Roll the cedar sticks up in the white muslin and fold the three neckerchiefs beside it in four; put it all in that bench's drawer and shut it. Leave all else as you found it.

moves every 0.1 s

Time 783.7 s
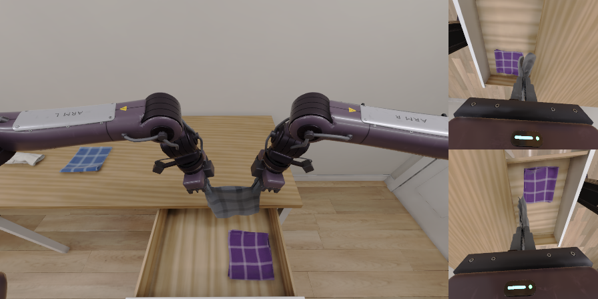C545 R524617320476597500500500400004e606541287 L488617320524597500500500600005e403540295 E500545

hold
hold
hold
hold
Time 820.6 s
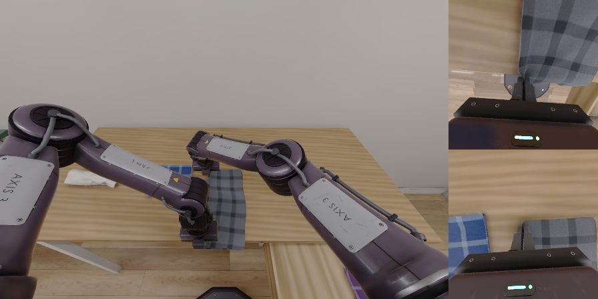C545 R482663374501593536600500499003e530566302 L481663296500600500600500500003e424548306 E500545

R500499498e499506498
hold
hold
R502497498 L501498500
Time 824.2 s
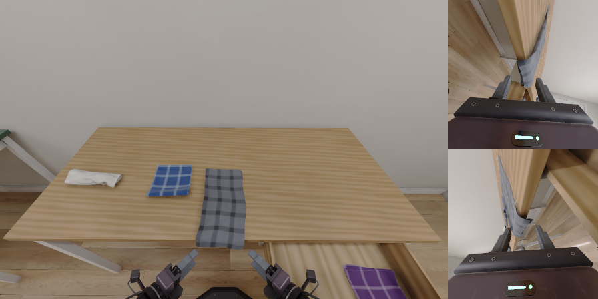C545 R523662285440534572522594474053e619591248 L476663286561534572522406526053e380590250 E500545

hold
hold
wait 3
R499500500
hold
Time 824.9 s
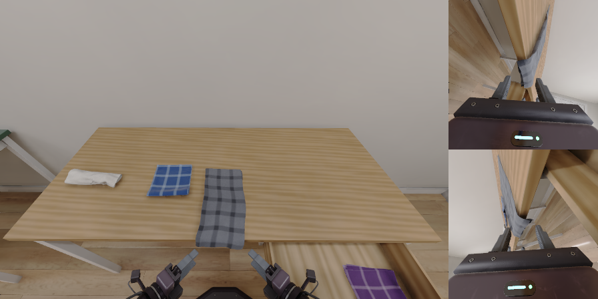C545 R523662285440534572522594474053e619591248 L476663286561534572522406526053e380590250 E500545

hold
hold
R496503501500501500504 L500501503500499500503
R492507505500502500508 L501504506500498500507
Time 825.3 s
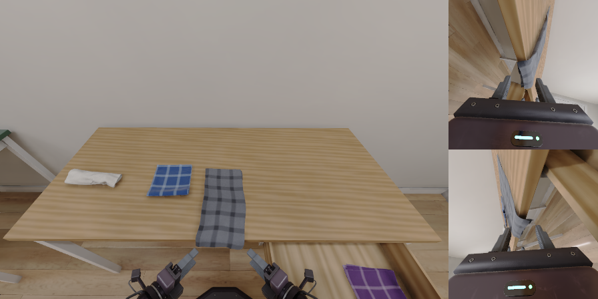C545 R521664286441534573522594473053e618592249 L476663287560534572522406526053e380591251 E500545

R486512509500504500500 L502507510500497500500
R483515512500504500509 L503509514500496500509
R483513515500503500500 L505508518500496500500
R486508517500503500500 L507504520
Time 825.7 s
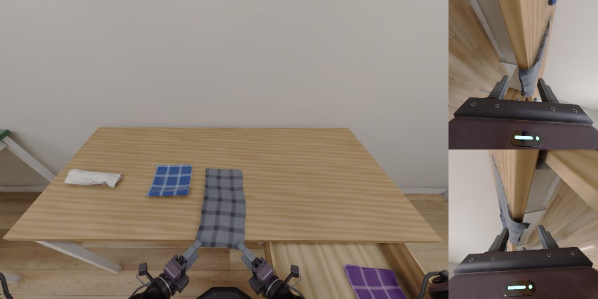C545 R515669292444534576520594473062e611601251 L477667293556534575520406527062e384595252 E500545

R489503518 L508501520500499500500
R492501517 L508500519
R494500515 L507499516
R495499510 L505499511
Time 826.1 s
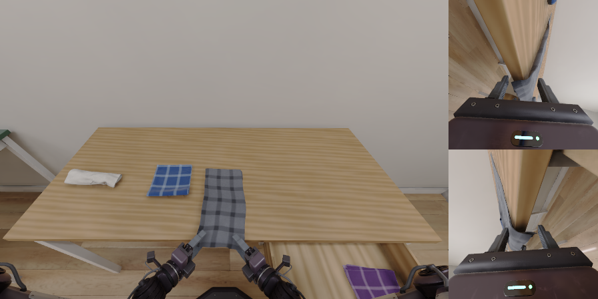C545 R511670300445534577520594472062e608603253 L481667302556534576520406528062e386596255 E500545

R497499505 L503498506
hold
R500499499
hold
hold
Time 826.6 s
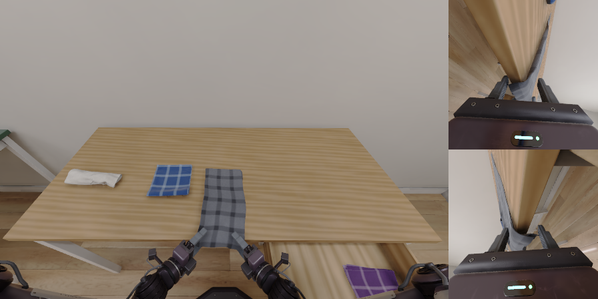C545 R510670301445534576520594472062e608603254 L481667303556534576520406528062e386596256 E500545

R500496498 L500498497
R500493497 L500495494
R500492495 L500493492
R500491493e503497502 L500493491e498498501
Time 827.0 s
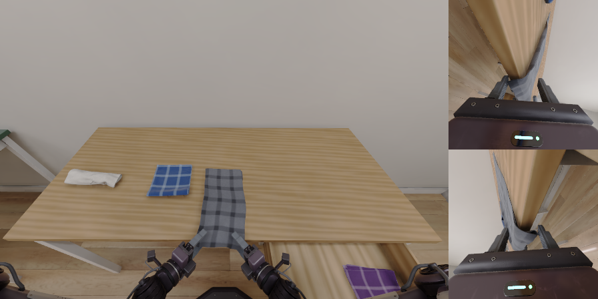C545 R510668300445534576520594472062e609602254 L481665301556535576520406528063e385595255 E500545

R501491492 L500491492
R501490493 L500490493
R500490493 L500489493
R500489495 L500492494
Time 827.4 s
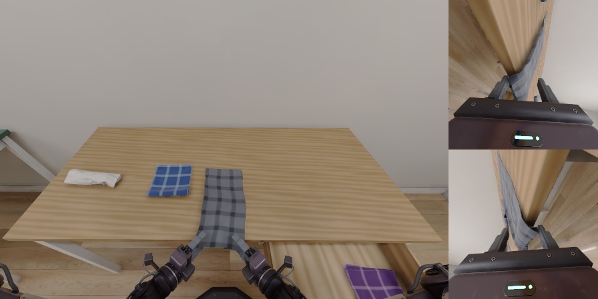C545 R510663297445534576520594472062e610601254 L481661298556534576520406528062e384594255 E500545

R500489497 L500492496
R500489498 L500493499
R500491499 L500494503
R500493501 L500496505
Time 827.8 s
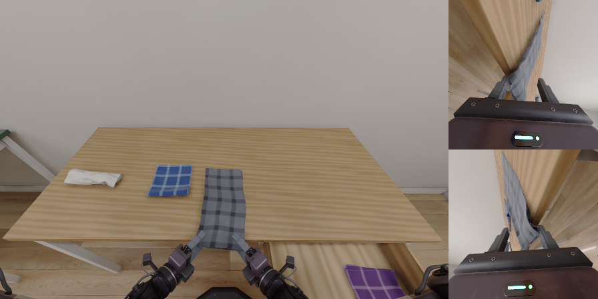C545 R510659296445534576520594472062e612599253 L481658298556534576520406528062e383592254 E500545

R500495501 L500498503
hold
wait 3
L501499500
hold
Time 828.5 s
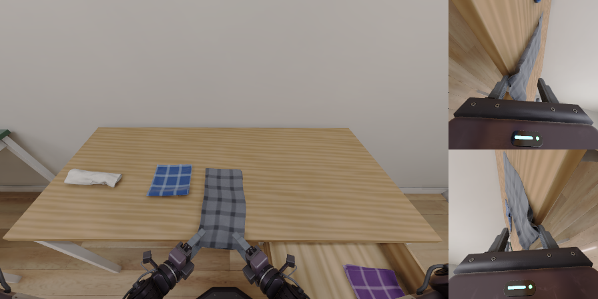C545 R510658297445534576520594472062e612599253 L481658299556534576520406528062e383592255 E500545

hold
hold
R500501498500500500494 L500502498500500500494
R501503498 L500504498
R501504498 L499504498
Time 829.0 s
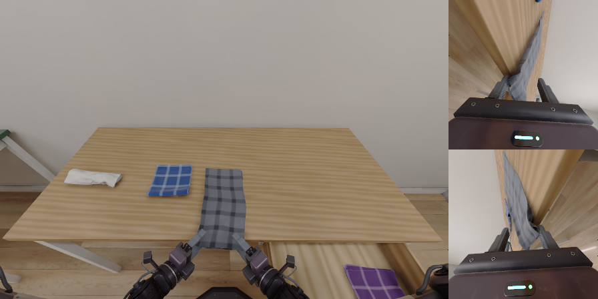C545 R510658296445534576520594472062e612599253 L481659299556534576520406528062e383592255 E500545

R501505498500500500494 L499504498
R501505498 L499504498500500500494
R501504498500500500494 L499504498
R502504498 L499504498501500500494
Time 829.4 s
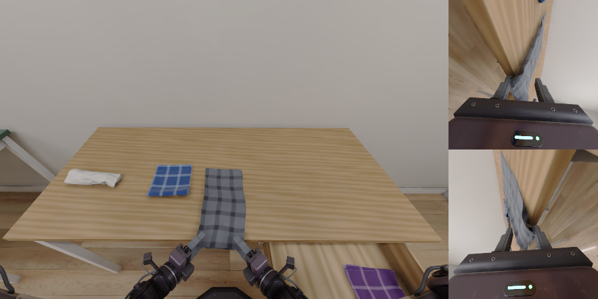C545 R511661296445534576520594472044e611600253 L481661299556534576520406528050e383593254 E500545

R502504498500500500494 L499504498
R501504498 L499504498500500500494
R501504498500500500494 L499504498
R501504498 L499504498500500500494
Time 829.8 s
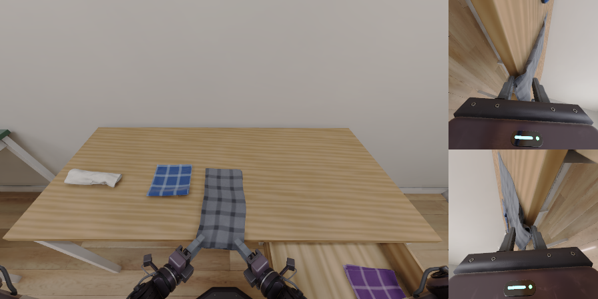C545 R511663295445534576520594472032e611600252 L480663298556534576520406527038e384594254 E500545

R501504498501500500494 L499504498
R501503498 L500503499500500500494
R500502499500500500494 L500502499
R500501499 L500501499500500500494
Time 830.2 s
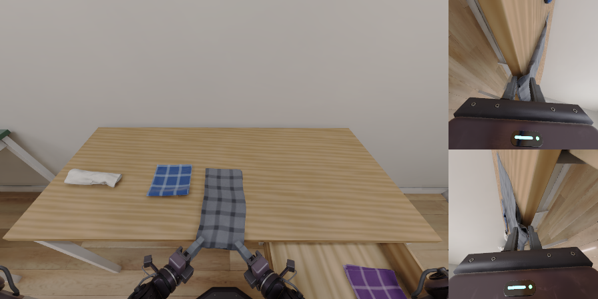C545 R512664295445534577520594472020e611601252 L480664298556534576520406527026e384595254 E500545

R501500499500500500494
L500499499500500500494
R500499499500500500495
L499500499500500501495
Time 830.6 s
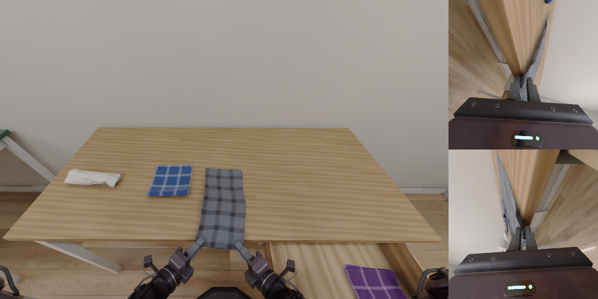C545 R512664295445534576520594472009e611601252 L480664298556534576520406528014e384595254 E500545

R500500499500500500497
L500499499500500500497
R500499499500500500497
L500501499500500500497
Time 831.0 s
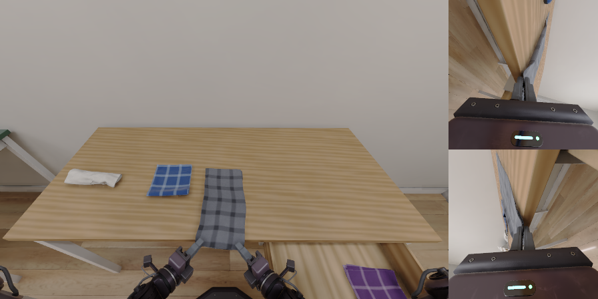C545 R512664295445534576520594472003e611601252 L480664298556534576520406527004e384595254 E500545

hold
R500500500500500500504
R500499500 L500501499499500501504
R500496500498500500500 L500498499497500501500
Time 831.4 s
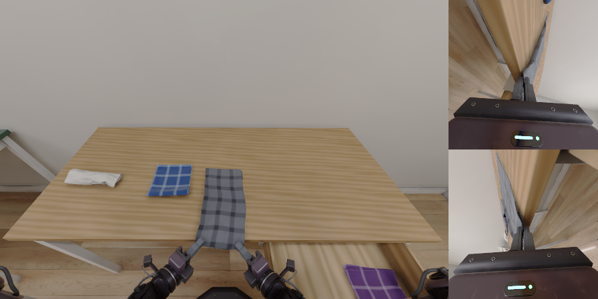C545 R512664295445534576520594472003e611601252 L480664298556534576520406527003e384595254 E500545

R500492501495500500500 L500494500494500500500
R500486504490499500500 L501487504490500500500
R501482507486499500500e516473509 L501482507486500500500
R501480512484499500500e518467510 L501480512484501500500
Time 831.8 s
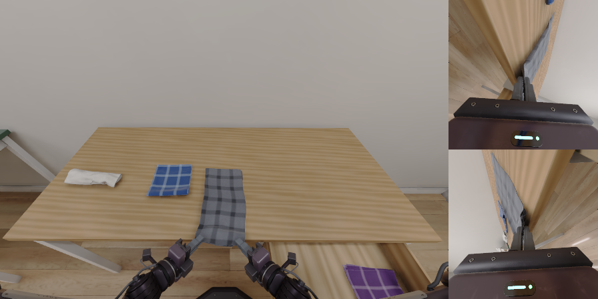C545 R512660297445543572520590462003e616593254 L480660300555543571520410538003e380587255 E500545

R501480516483499501500e517465508 L501480515483502499500
R501480518482499501500 L502480518482501499500
R501480519482498500500 L501480518482501500500
R502480519483498500500 L501480518482502500500
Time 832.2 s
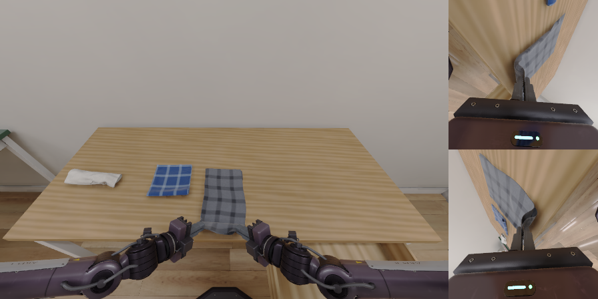C545 R512650305443561556520576437003e622578257 L481650308557561555520424562003e374573256 E500545

R503481519482498500500 L501480519482502500500
R503480521482499500500 L500479521482501500500
R503478524482499500500 L500478523482501500500e507485526
R502476526481499501500 L501476525482501499500
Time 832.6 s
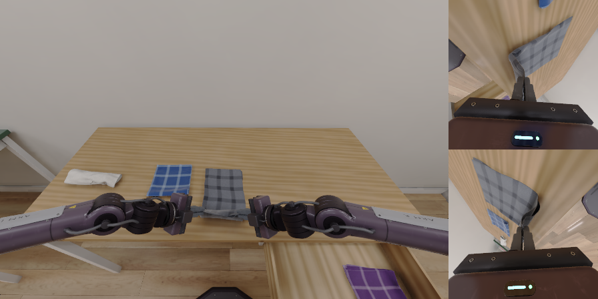C545 R514641315442573537520557420003e623569264 L481641317558573536521443579003e375566263 E500545

R502475528481499501500 L502474528481501499500
R503474529482498501500 L502473529481501499500
R502474531482498501500 L502475530482501499500
R502482534483499500500e477490534 L502483533483501499500
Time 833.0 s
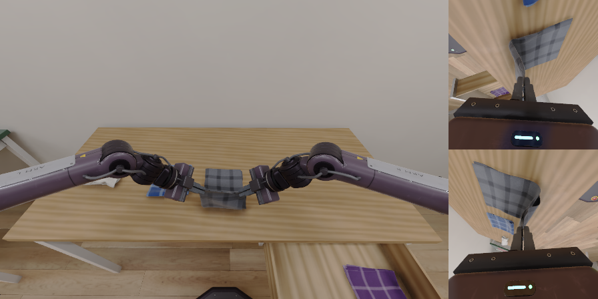C545 R515630328440579514521533408003e617564275 L482630330560579514522467592003e382561276 E500545

R501494538485500500500e473494534 L501494537485501499500
R501512538490500500500e472501530 L501511537490501500500
R500526536494500500500e471507526 L500526535494500500500
R500532533496500500500e469510525 L500532533496499500500
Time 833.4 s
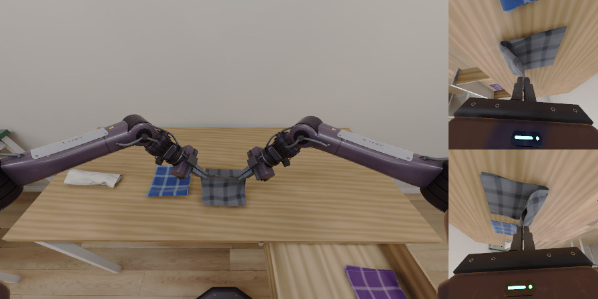C545 R515634345440580500522516404003e605564288 L483634347561580499523484596003e394562289 E500545

R500533533497500500500e466510523 L499533532497499500500
R501533533497500500500e461509524 L499532533498500500500
R501532533497501499500 L500532533497500500500
R500531532497501499500 L500531531497499501500
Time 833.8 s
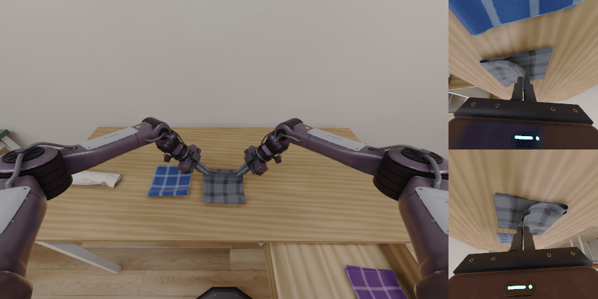C545 R515649360439579495522511403003e589567298 L483649362561579494523489597003e411566299 E500545

R500527527498500500500 L499527527498499501500e555508519
R501518518499500500500 L499518519e547506513
R501509510500501499500 L499508511500500500500e534504507
R501503503
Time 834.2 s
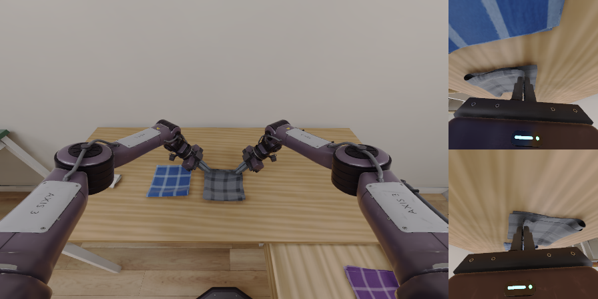C546 R515658369439579492522508403003e571571303 L483658370561579492523492597003e429569304 E500545

hold
L500499498
hold
R500499498
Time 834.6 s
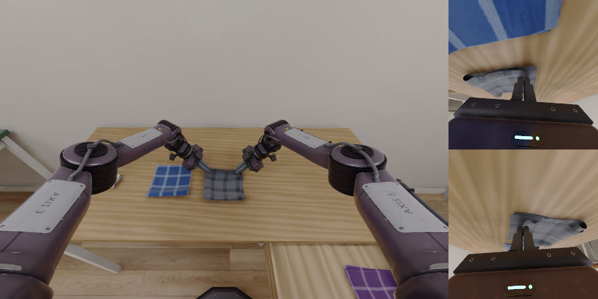C545 R516659370440579493521508403003e570571304 L483658372561579492523492597003e430569305 E500545

hold
hold
hold
hold
R501499496 L499498496
